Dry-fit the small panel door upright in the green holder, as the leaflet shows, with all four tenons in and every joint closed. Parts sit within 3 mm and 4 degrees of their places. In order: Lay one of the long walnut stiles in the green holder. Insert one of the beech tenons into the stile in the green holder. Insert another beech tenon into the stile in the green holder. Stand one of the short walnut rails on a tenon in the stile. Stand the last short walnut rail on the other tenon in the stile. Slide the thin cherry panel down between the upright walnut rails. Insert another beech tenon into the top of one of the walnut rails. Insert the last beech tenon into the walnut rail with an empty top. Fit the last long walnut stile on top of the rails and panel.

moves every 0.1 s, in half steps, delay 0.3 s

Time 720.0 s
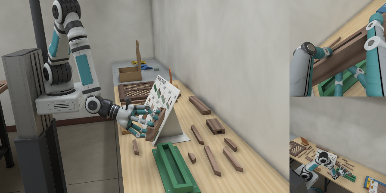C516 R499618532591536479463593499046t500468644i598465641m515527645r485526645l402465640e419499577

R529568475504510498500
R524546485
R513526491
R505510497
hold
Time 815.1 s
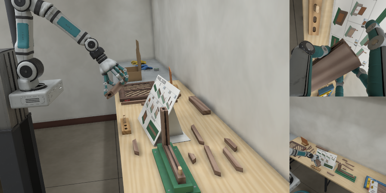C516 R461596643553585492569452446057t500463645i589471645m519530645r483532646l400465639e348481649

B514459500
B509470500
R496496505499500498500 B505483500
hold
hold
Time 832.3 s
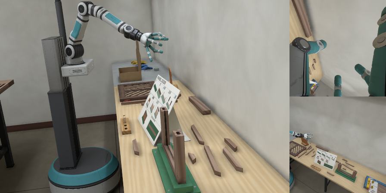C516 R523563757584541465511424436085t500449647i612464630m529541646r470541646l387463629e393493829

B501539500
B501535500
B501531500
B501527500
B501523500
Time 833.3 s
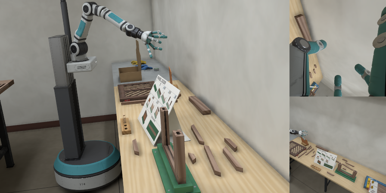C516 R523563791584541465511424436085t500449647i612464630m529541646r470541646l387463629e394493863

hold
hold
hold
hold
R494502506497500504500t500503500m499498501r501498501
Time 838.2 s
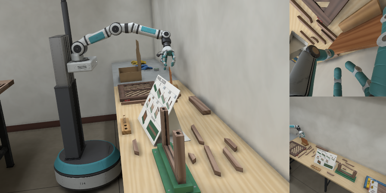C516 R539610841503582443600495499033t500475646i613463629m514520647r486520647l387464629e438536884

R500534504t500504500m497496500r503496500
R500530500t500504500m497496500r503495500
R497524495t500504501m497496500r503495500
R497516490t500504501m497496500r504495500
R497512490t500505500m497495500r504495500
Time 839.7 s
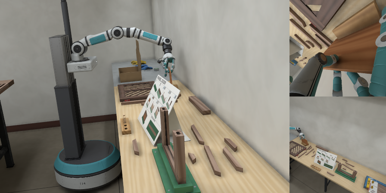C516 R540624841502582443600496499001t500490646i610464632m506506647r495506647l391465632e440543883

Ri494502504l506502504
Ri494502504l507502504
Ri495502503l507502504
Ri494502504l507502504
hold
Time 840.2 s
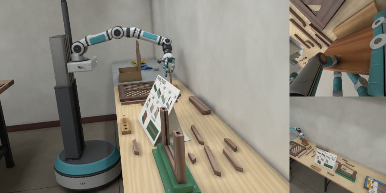C516 R540623841503582443600496499001t500491645i600467639m506506647r495506647l400468639e440543883

Ri496502502l505501503
R497494499i499501501l505501503
R497490499
R496482500i498500501l502501501
R496472500i500500499
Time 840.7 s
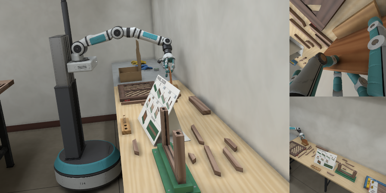C516 R540623841502582443600496499001t500491645i593470644m506506647r495506647l408470644e440543883

R497462499
R496456497i499500500
R497446495499500498500i496501502
R499436489498502496500
R501424481499502494500
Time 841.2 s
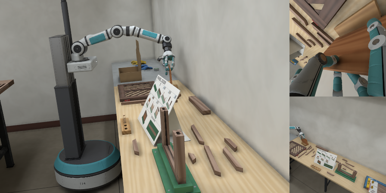C516 R540617841503582443600496499001t500491645i593470643m506506647r495506647l411471645e439540883

R501414472500502491500
R499406464501502488500
R497406461500500487500
R493408454500500487500
R491410450500500487500
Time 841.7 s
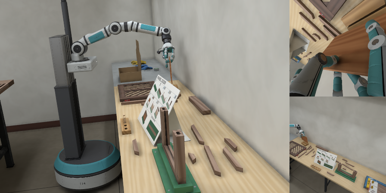C516 R541598836506581442600491498001t500491645i589471645m506506647r495506647l411471645e435530881

R488412445500498487500
R482416442500496487500
R476420438499496485500
R470422437497496486500
R467430438498498488500
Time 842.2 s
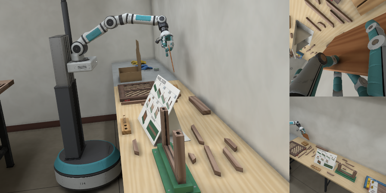C516 R539574823517580442598478499001t500491645i589471645m506506647r495506647l411471645e427518876

R467444443498498492500m478473470r522469466
R472458456499498494500
R478472471
R485484485498500496500
R493494495
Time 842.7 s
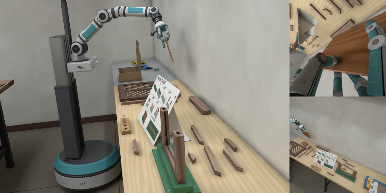C516 R532556807527577442595468502001t500491645i589471645m506506647r495506647l411471645e416507871

hold
hold
hold
hold
hold
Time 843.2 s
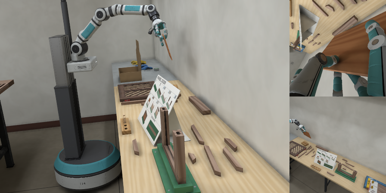C516 R530553804529576441594466502001t500491645i589471645m506506647r495506647l411471645e414505871

R498498501
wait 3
B500499500
B500496500
B500491500
B501485500
B501480500
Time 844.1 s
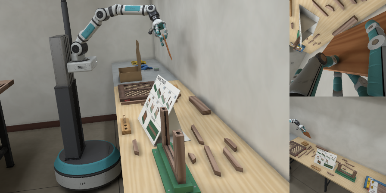C516 R530553803529576441594466502001t500491645i589471645m506506647r495506647l411471645e415505870

Rt501535467m478474471r522468465 B501476500
B501472500
B501467500
B501463500
B501459500
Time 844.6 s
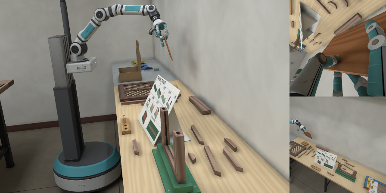C516 R531553792529576441594466502001t500491645i589471645m506506647r495506647l411471645e415505859

B501455500
B501451500
B502447500
B502444500
B502441500
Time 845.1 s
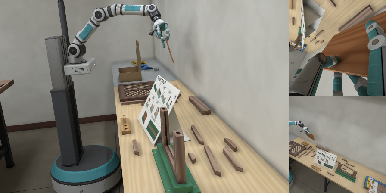C516 R532553769529576441594466502001t500492645i589471645m506506647r495506647l411471645e416505836

B502438500
Rt501535467m477474470r522468464 B502435500
Rt501535468 B502433500
Rt501535468 B502431500
Rt501535468 B502430500
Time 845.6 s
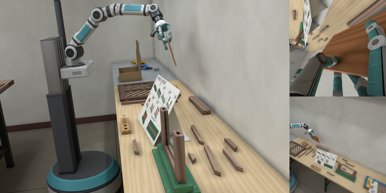C516 R533553736529576441594466502001t500492645i589471645m506506647r495506647l411471645e418505803

Rt501535468 B503428500
Rt501535468 B503427500
Rt501535468 B502426500
Rt501535468 B502425500
Rt501535468m477474471 B502425500
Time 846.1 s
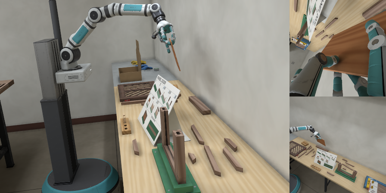C516 R535553697529576441594466502001t500492645i589471645m506506647r495506647l411471645e420505764

Rt501535468 B502425500
Rt501534468 B503426500
Rt502534468 B503427500
Rt502534468 B502428500
Rt502534468r522467463 B502429500
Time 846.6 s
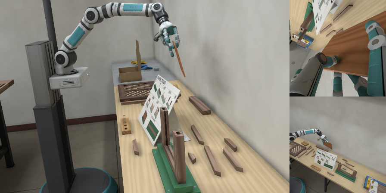C516 R537553656529576441594466502001t500492645i589471645m506506647r495506647l411471645e421505723

Rt502534468 B502430500
Rt502534468 B502432500
Rt502534468 B502435500
Rt502534468 B502438500
R497496504500498500500t502534468 B502441500
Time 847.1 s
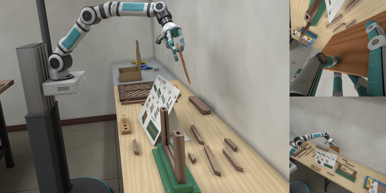C516 R539553621529576441594466502000t500492645i589471645m506506647r495506647l411471645e423505692

Rt502534469 B502444500
R496496502500500500500t502534469 B502447500
Rt502534469 B502450500
Rt502534469 B501454500
Rt502534469 B501458500
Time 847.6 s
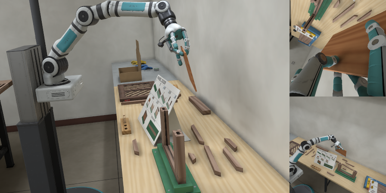C516 R540553589529576442594466503000t500492645i589471645m506506647r495506647l411471645e424505659

Rt502534469 B501462500
Rt502534469 B501466500
Rt502534469 B501471500
Rt502534469 B501476500
Rt502534469 B501480500
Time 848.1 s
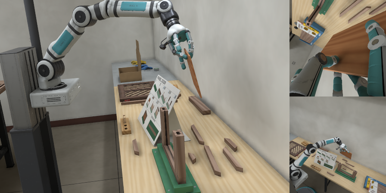C516 R541554563529576442594467503000t500492645i589471645m506506647r495506647l411471645e426505631

Rt502534469 B501485500
Rt502534469 B500490500
Rt502534469r523467462 B500495500
Rt502534469
Rt502534469
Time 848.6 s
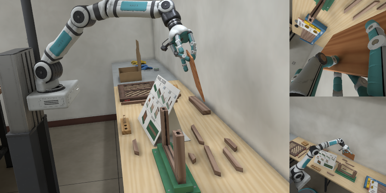C516 R542554553529576442594467503001t500492645i589471645m506506647r495506647l411471645e426505621

Rt502534469
Rt502534469
Rt502534469
Rt502534469
Rt502534469
Rt502534469
Rt502534469m477475471
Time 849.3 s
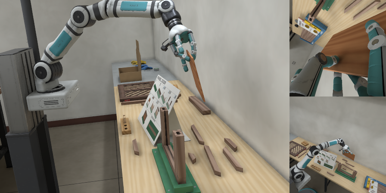C516 R542553553529576442594467503000t500492645i589471645m506506647r495506647l411471645e426505620

Rt502534469
R492500498t502534469
R484504491501502502500t502534469
R467510477502502504500t502534469
R451518463502500504500t502534469
R431526453503496501500t502534469r523467461
R418530449504490495500t502534469
R408534447503486489500t502534469
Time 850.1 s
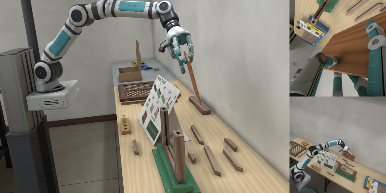C516 R536556549527577442595469502001t500492645i589471645m506507647r495506647l411471645e423503619

R403536450500484484500t502534469
R408534456499486482500t502534469
R417528463499490485500t502534469
R436522473498492488500t502534469
R456514483498496492500t502534469
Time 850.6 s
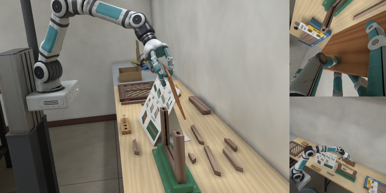C516 R515565536540575447591460512000t500492645i589471645m506507647r495506647l411471645e406492618

R475508491500498496500t502534469
Rt502534469r523466461
Rt502534470
Rt502533470
Rt502534469
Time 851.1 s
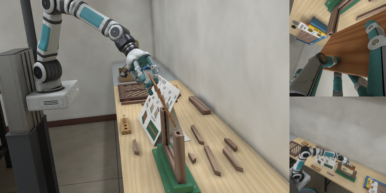C516 R503570531549570448586453517000t500492645i589471645m506507647r495506647l411471645e396488618

R496500502499500498500t502534469
R496504502t502534469
R498506501499500498500t502533469
R498508501t503533469
R496508502t503533469r523466460
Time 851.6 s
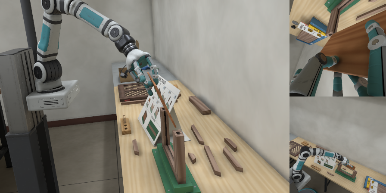C516 R503571531549570448586452517000t500492645i589471645m506507647r495506647l411471645e396488618

R496506502t503533470
R496502500t503533470
Rt503533470
R493500499t503533470
Rt503533470
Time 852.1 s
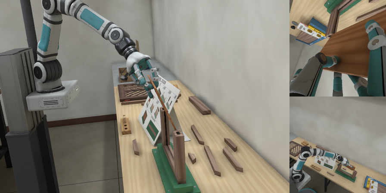C516 R503573531549570448586452517000t500492644i589471645m506507647r495506647l411471645e396488618

R493500499t503533470
R493500499t503533470
R496498500t503533470
R501496502500500504500t503533470
R506496503498500508500t503533470
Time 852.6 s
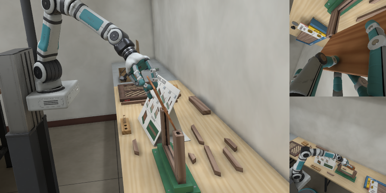C516 R502574531549570448586452517000t500492644i589471645m506507647r495506647l411471645e396488618

R511494503499500510500t503533470
R511494503500500509500t503533470
R508496502500500509500t503533470
R508496502498500508500t503533470
R510496501498500508500t503533470r523466459
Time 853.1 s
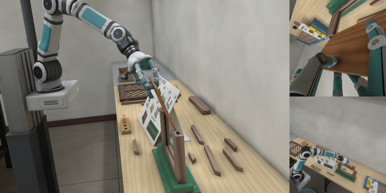C516 R504573531545572448589458517000t500492644i589471645m506507647r495506647l411471645e398489618

R510496501499500507500t503533470
R510496501500500509500t503533470
R508498502500500509500t503533471
R510500501499500507500t503533471
R510500501499500507500t503533471
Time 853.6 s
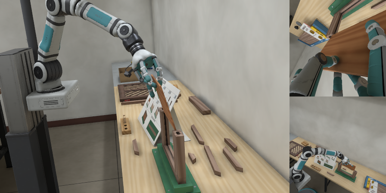C516 R507572531539575447592465518000t500492644i589471645m506507647r495506647l411471645e402490617

R510500501499500507500t503533471m476475471
R509500500499500507500t503533471
R509500500499502507500t503533471
R509500500499502507500t503533471
R510500501499500507500t503533471
